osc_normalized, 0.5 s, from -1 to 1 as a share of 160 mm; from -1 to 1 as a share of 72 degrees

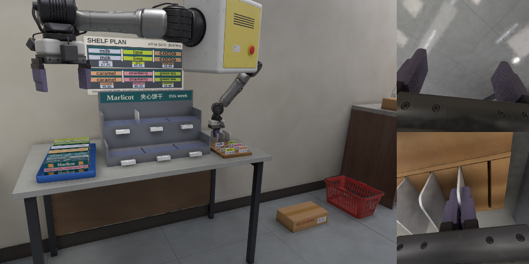R 314 -457 71, 0 0 -100, 47 88 0, 2. L 48 623 464, 0 0 -100, 0 -100 0, 94. Base. Camera -615 951 529, 59 -77 -25, -79 -61 3

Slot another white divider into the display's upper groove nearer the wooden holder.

[0.088, 0.063, 0.549, 0.000, 0.000, 0.000, 0.99, 0.000, 0.000, 0.000, 0.000, 0.000, 0.000, -1.00, 0.000, 0.000, 0.000]
